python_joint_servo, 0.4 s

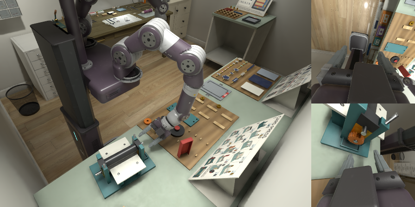R joints 69 49 51 86 -46 44 134, 10 -371 909, -67 34 -66, -19 78 59, 63. L joints -33 23 20 89 0 48 33, 412 -42 1148, 0 0 -100, 0 -100 0, 94. Torso joints 866. Base. Camera -368 -769 1679, 53 49 -69, 71 -70 5
right.servo_j([1.201, 0.863, 0.887, 1.504, -0.809, 0.770, 2.345])
right.gripper.move(0.063)
left.servo_j([-0.578, 0.404, 0.344, 1.561, -0.001, 0.833, 0.579])
left.gripper.move(0.094)
torso.move(0.866)
base.move(0.000, 0.000, 0.000)

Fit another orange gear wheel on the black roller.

right.servo_j([1.127, 0.814, 0.938, 1.625, -0.913, 0.664, 2.138])
